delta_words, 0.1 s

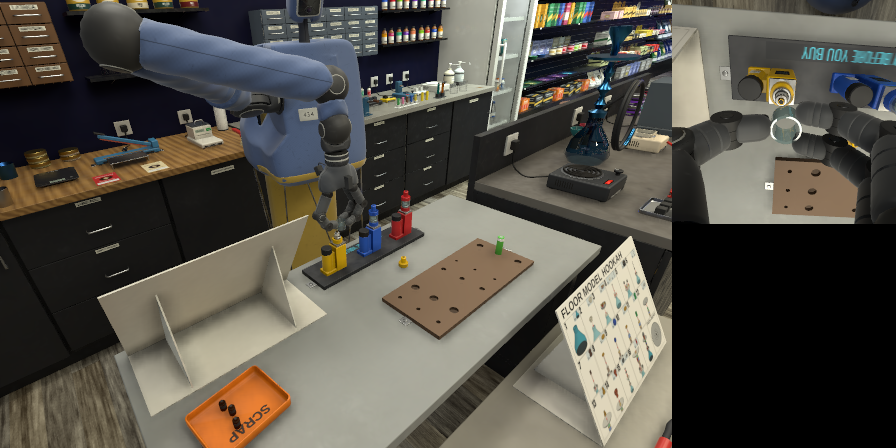R -13 484 880, 0 100 0, 77 0 63, 18, tips 0 -22 158, 15 19 160, -15 18 160. Base. Camera 640, -3 48 88, 100 5 0

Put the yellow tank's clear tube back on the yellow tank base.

R left 10 down 1 away 7 tipleft 1 close 3t500502499i500498499m500499499 B500500500
